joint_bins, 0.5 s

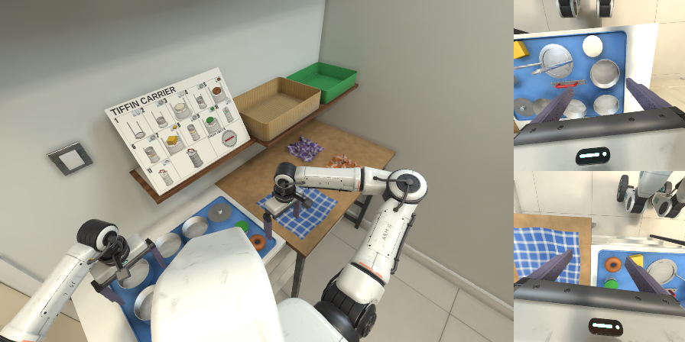R joints -16 114 20 117 -68 82 -146, 366 -376 157, 0 0 -100, 3 100 0, 128. L joints 105 21 -90 79 -77 98 -113, 505 89 192, 0 0 -100, -14 99 0, 128. Torso joints 281. Base. Camera 38 -6 900, 57 -46 -69, -66 -75 -5

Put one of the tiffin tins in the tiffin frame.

120 135 133 126 132 123 127 255 128 148 129 143 129 129 137 255 128 128 128 118
